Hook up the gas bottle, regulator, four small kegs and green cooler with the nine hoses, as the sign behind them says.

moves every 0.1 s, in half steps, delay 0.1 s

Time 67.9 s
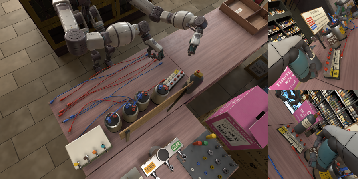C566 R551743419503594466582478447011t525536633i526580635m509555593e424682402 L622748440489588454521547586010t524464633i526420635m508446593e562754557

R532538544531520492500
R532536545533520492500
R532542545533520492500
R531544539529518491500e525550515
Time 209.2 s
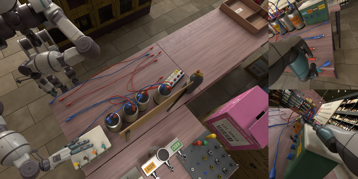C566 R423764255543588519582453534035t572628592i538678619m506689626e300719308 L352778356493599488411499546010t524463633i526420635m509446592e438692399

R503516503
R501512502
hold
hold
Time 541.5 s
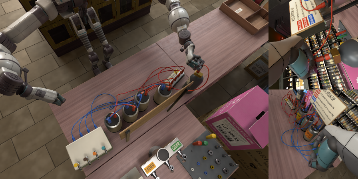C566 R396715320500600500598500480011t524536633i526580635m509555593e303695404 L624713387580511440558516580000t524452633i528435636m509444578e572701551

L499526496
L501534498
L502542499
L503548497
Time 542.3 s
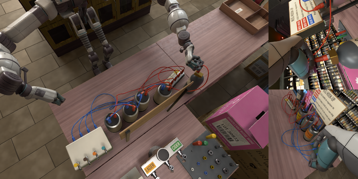C566 R395715321500600500598500480011t524536633i526580635m509555593e303695404 L624715387580511441557517580000t523451634i528435636m509444578e572705551

L503522497
L503512497
L501510496
hold
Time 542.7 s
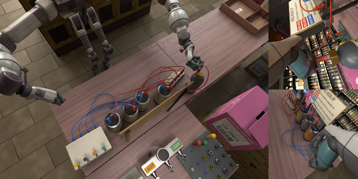C566 R396715320500600500598500480011t524536633i526580635m509555593e303696404 L624714386580511441557516580000t523451634i528435636m509444578e572703551

hold
hold
hold
hold
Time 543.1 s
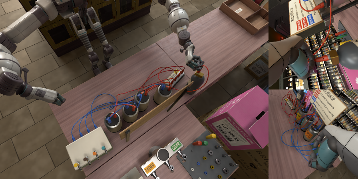C566 R396715320500600500598500480011t524536633i526580635m509555593e303695404 L624714386580511441558516580000t523451634i528435636m509444578e572703551

hold
L498510501t504482489i504518488m500500501
L495508503t503491494i502508493m500501505
L493506502t502504498i500494498m500501510
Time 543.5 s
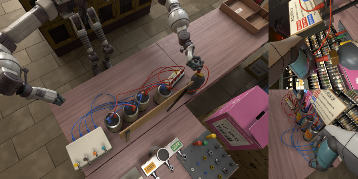C566 R396715320500600500598500480011t524536633i526580635m509555593e303695404 L624714386580511441558516580000t523451634i528435636m509444578e572703551

L491504504t501512501i498486499m500499510
L480502511t502513502i498485500m500500508
L470494521t501509501i498490501m500501506
L459484531t500502499i499497500e505464536
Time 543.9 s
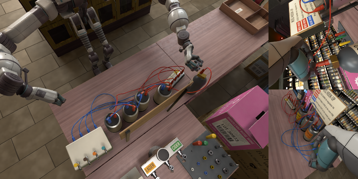C566 R396715320500600500598500480011t524536633i526580635m509555593e303695404 L622715387580511440558516580007t524462634i526423635m509445590e572702553

L448478540e505454545
L441472544i500501500e503454550
L440476546e502464554
L447478538
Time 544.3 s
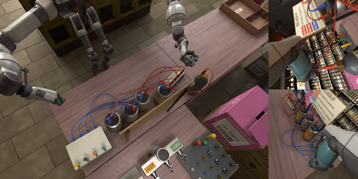C566 R396715320500600500598500480011t524536633i526580635m509555593e303695404 L612710395580511441558516580010t524464633i526419635m509446593e573694562

L459484529
L478486515
hold
hold
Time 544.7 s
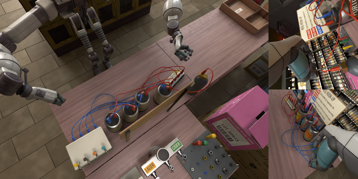C566 R396715320500600500598500480011t524536633i526580635m509555593e303696404 L603707402580511440558516580010t524464633i526420635m509446593e573690569

hold
hold
L496496507
L490494516
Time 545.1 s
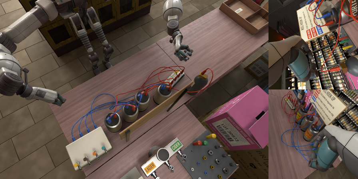C566 R396715320500600500598500480011t524536633i526580635m509555593e303696404 L603707402580511441558516580010t524464633i526420635m509446593e573690569

L478488529
L469484539
L459480553
L455478561e493478558
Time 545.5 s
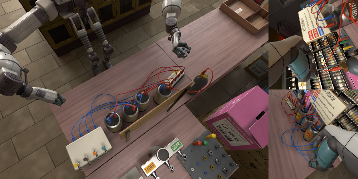C566 R396715320500600500598500480011t524536633i526580635m509555593e303696404 L599704407580511441558516580010t524464633i526420635m509446593e573688575

L458478557
L465480549
L475488533
L484494521
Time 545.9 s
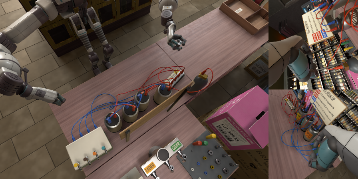C566 R396715320500600500598500480011t524536633i526580635m509555593e303696404 L590700419580511440558516580010t524464633i526420635m509446593e572685586

L494498509
hold
hold
hold
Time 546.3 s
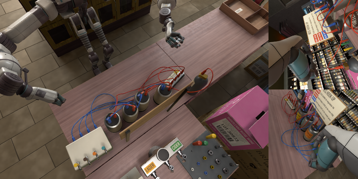C566 R396715320500600500598500480011t524536633i526580635m509555593e303696404 L588699422580511441558516580010t524464633i526420635m509446593e571685589

hold
hold
L500500500
hold
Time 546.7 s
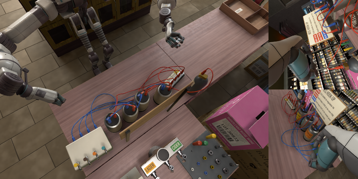C566 R396715320500600500598500480011t524536633i526580635m509555593e303696404 L588699422580511441558516580010t524464633i526420635m509446593e571685589

hold
hold
hold
hold
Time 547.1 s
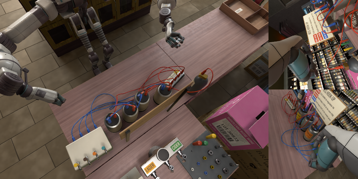C566 R396715320500600500598500480011t524536633i526580635m509555593e303696404 L588699422580511441558516580010t524464633i526420635m509446593e571685589

done
